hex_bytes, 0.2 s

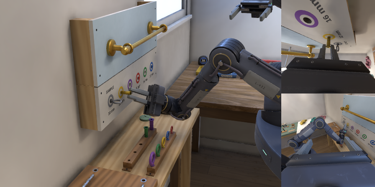R 404 180 1260, -60 35 -72, -76 2 64, 110. L -42 408 1057, -83 -44 -33, -21 81 -55, 16. Camera 638, -1 36 93, 100 3 0

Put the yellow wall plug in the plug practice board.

80080080080080080000087F800876800800800FFF
